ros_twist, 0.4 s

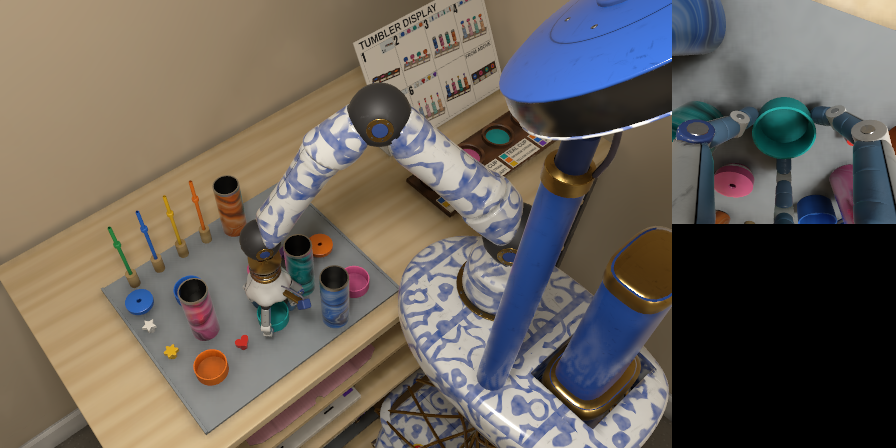R 350 341 885, 0 0 -100, 26 97 1, 62, tips 0 -38 147, 34 20 147, -34 19 147. Base. Camera -294 674 2084, 48 -38 -79, -64 -77 -2

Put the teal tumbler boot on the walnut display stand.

twist: {linear: {x: -0.003, y: 0.000, z: 0.054}, angular: {x: 0.00, y: 0.00, z: 0.00}}
gripper: {position: 0.046}
thumb: {thumb_x: 0.000, thumb_y: 0.006, thumb_z: -0.004}
index: {index_x: -0.008, index_y: -0.005, index_z: -0.002}
middle: {middle_x: 0.012, middle_y: -0.007, middle_z: -0.004}
cmd_vel: {linear: {x: 0.000, y: 0.000}, angular: {z: 0.000}}
